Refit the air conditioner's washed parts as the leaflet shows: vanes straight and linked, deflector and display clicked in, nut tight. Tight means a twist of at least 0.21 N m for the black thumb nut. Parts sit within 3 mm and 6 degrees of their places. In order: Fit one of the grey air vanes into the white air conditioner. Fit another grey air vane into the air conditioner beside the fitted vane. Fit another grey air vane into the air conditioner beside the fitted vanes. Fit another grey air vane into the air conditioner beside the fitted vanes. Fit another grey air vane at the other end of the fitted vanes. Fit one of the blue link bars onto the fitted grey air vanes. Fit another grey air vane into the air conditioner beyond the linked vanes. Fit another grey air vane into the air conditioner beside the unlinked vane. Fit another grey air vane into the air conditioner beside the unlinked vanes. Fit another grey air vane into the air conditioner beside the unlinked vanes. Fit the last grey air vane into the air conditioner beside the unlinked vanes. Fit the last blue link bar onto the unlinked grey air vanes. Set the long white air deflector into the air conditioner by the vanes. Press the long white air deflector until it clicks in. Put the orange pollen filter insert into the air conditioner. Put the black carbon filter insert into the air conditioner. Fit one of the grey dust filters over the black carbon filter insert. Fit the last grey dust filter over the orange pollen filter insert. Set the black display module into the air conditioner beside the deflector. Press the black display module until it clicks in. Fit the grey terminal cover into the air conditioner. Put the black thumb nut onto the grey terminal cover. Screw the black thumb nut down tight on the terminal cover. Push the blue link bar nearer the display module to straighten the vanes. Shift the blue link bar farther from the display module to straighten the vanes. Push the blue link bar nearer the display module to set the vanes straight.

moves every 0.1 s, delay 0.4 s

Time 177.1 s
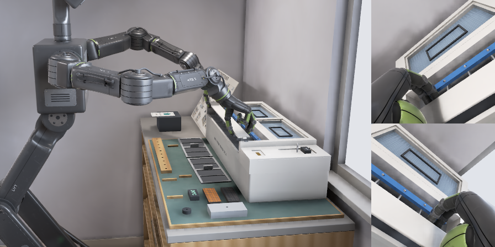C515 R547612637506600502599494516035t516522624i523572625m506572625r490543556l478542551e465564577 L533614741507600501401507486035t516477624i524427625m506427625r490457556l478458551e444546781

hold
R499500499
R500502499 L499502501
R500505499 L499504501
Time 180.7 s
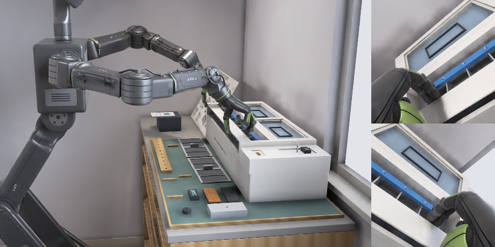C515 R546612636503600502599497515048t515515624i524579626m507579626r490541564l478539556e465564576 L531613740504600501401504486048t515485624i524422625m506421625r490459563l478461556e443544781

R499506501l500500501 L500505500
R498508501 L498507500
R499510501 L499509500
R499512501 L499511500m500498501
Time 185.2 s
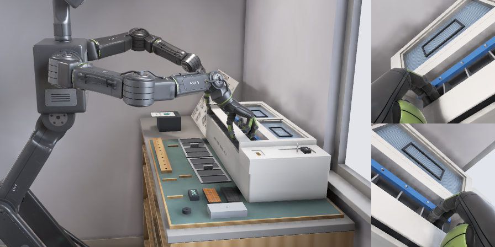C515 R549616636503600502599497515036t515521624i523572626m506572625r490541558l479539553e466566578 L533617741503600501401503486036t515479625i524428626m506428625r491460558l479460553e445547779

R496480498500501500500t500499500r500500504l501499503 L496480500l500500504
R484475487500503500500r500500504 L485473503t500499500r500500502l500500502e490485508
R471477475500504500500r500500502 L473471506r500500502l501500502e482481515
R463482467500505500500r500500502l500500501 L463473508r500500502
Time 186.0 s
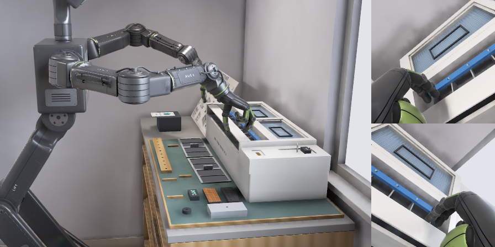C515 R543607631503600501599496512048t515515625i523578626m506578625r490540564l479538558e461562572 L528607742503600501401503486048t515484625i524422626m506422626r491460563l479461559e440541784

R459496464499507502500 L454491511e466497520
R459496464500507502500 L453493511500500502500
R459497463500507501500 L453495511
R459498463499507501500 L453498510
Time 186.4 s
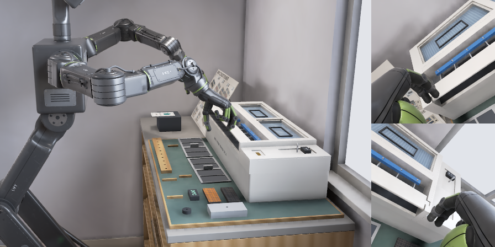C515 R526603615504600500600496501048t515515625i523578626m506578625r490540566l479538559e446561558 L509599746503600501401503486047t515484625i524422626m506422626r490460565l479461559e427538794

R460498464499507501500 L456501510
R460498465499507501500 L466507508
R460499464499507501500e448500495 L478511505
R460500464499507501500e446503499 L489508503e492504502
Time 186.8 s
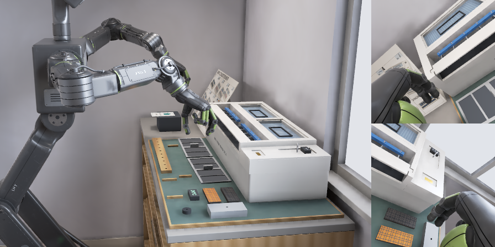C515 R509602598503600499599497490048t515515625i523578626m506578625r490540566l479539559e426560548 L489596750502600501401502485047t515484625i524422626m506422626r490460566l479461559e411539803

R460501464500507501500
R461501464500507501500
R460503463499507502500
R461505464499507501500e450501515
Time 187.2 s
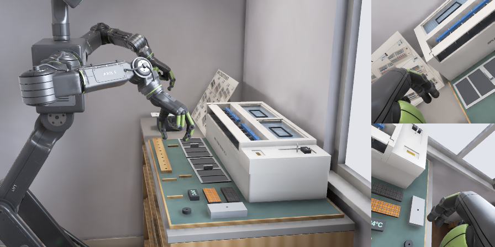C515 R491601582502600497598498480048t515515625i523578626m506578625r490540566l479539559e403559544 L474598753502600501401502485047t515484625i524422626m506422626r490460566l479461559e398545808

R463507467499507501500e455504516
R471509474500505501500
R481510483 L500500500
R491507492
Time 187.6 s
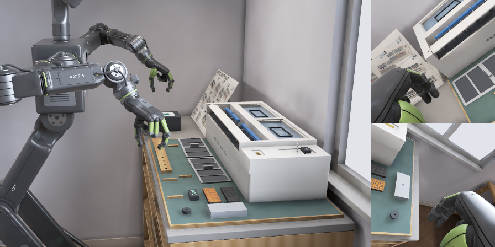C515 R474602565500600496595499469048t515515625i523578626m506578625r490540566l479539559e379559547 L473599753501600501401501485047t515484625i524422626m506422626r490460566l479461559e398545808

R498503498499501501500
hold
R501499501500500500500
hold
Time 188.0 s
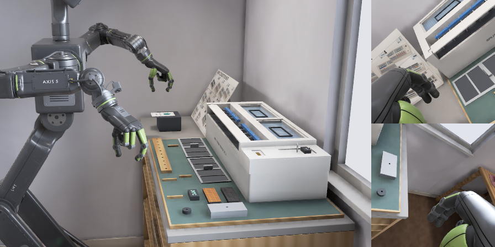C515 R462606553499600496593499463048t515515625i523578626m506578625r490540566l479539559e363560553 L473599753501600501401501485047t515484625i524422626m506422626r490460566l479461559e398545808

hold
hold
R500499501
L501500501
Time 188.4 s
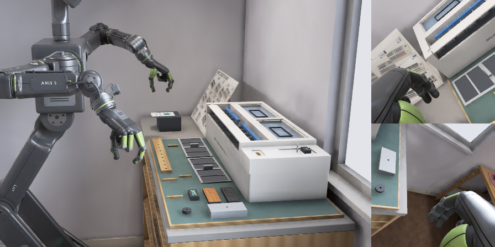C515 R461607553498600496593500462048t515515625i523578626m506578625r490540566l479539559e363559553 L473599753501600501401501485047t515484625i524422626m506422626r490460566l479461559e398545808

R501499501
L501500501
hold
hold
hold
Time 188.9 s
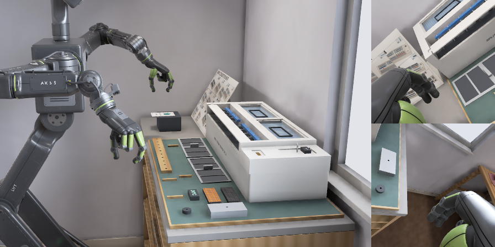C515 R461607553499600496593500462048t515515625i523578626m506578625r490540566l479539559e363559554 L473599753501600501401501485047t515484625i524422626m506422626r490460566l479461559e398545808

B500500503
B500501511
B501502522
L500500501 B501503533
B501504544
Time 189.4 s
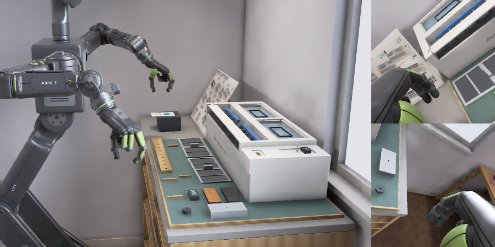C515 R461607553499600496593500462048t515515625i523578626m506578625r490540566l479539559e363559553 L473599753501600501401501485047t515484625i524422626m506422626r490460566l479461559e398545808

B502504554
B502505562
B502506568
B502506573
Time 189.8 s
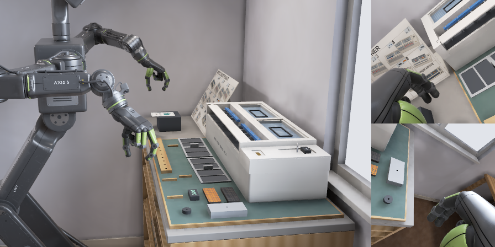C515 R471607560499600496595500470048t515515625i523578626m506578625r490540566l479539559e371559553 L467599761501600501403501478047t515484625i524422626m506422626r490460566l479461559e390545810

B502506576
B502506578
B502506577
B502506573
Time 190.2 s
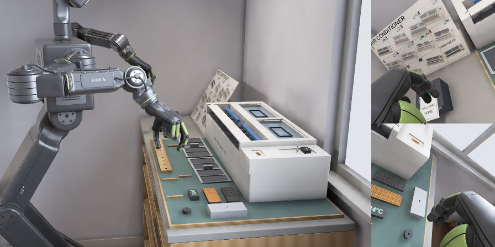C515 R492607582500600496599500489048t515515625i523578626m506578625r490540566l479539559e394559556 L450599778501600501409501459047t515484625i524422626m506422626r490460566l479461559e366545811

B502506569
B502506564
B502505556
B502504547
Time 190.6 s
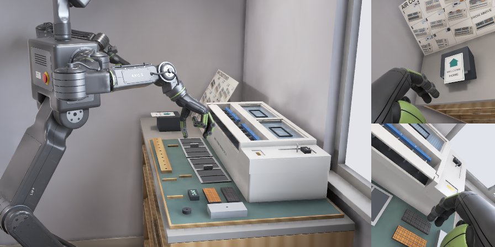C515 R511607613501600496599500512048t515515625i523578626m506578625r490540566l479539559e422559564 L424599794501600501421501439047t515484625i524422626m506422626r490460566l479461559e335545806

R500500500 B501503537
B501502526
B500501515
hold
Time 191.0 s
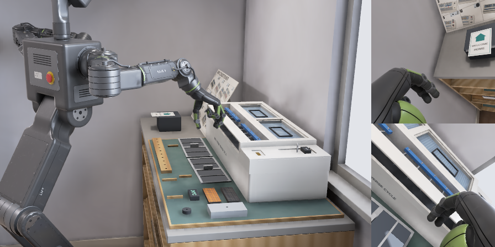C515 R520607638501600496596500529048t515515625i523578626m506578625r490540566l479539559e443559577 L404599802500600501432501427047t515484625i524422626m506422626r490460566l479461559e311545797

hold
hold
hold
hold
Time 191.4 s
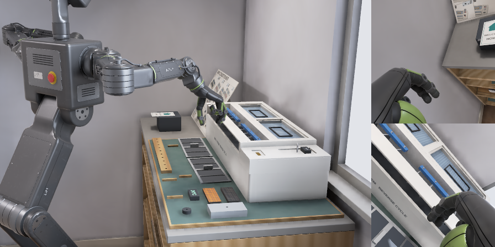C515 R523607651502600496593500537048t515515625i523578626m506578625r490540566l479539559e452559583 L393599804500600501439501421047t515484625i524422626m506422626r490460566l479461559e301545792

Re500496500
Re499484500
R500499500e500476501
Re500475502
R500498500e500474503
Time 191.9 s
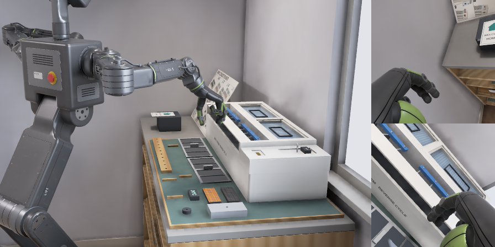C515 R523607651502600496593500537048t515515625i523578626m506578625r490540566l479539559e452559583 L393599804500600501439501421047t515484625i524422626m506422626r490460566l479461559e301545792

Re501476504
Re500476504
hold
hold
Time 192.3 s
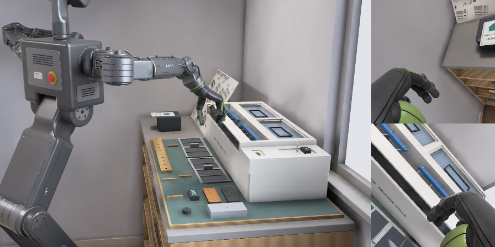C515 R523607651502600496593500537048t515515625i523578626m506578625r490540566l479539559e452551584 L393599804500600502439501421047t515484625i524422626m506422626r490460566l479461559e301545792

hold
hold
R500498491
R500499480499501500500
